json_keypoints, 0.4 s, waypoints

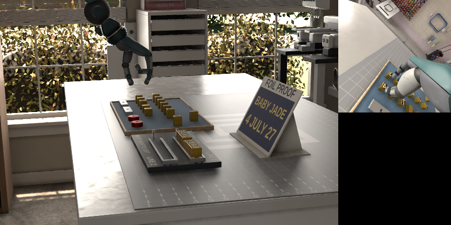R 75 -579 80, 0 0 -100, 0 -100 0, 18, tips 15 24 125, 15 70 125, 7 44 74. Base. Camera -1567 -364 348, 96 -18 -22, -19 -98 -2
{"arm": {"points": [75.5, -578.8, 199.8, 75.4, -560.4, 79.7, 75.5, -597.9, 79.9], "thumb": [15.0, 24.1, 124.7], "index": [15.3, 69.6, 125.4], "middle": [6.6, 43.6, 74.4]}, "base": [0.0, 0.0, 0.000]}

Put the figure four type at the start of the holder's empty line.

{"arm": {"points": [75.1, -577.7, 173.7, 75.1, -559.4, 53.6, 75.1, -596.6, 53.7], "thumb": [15.4, 24.1, 124.6], "index": [15.2, 69.5, 125.3], "middle": [6.6, 43.3, 74.2]}}
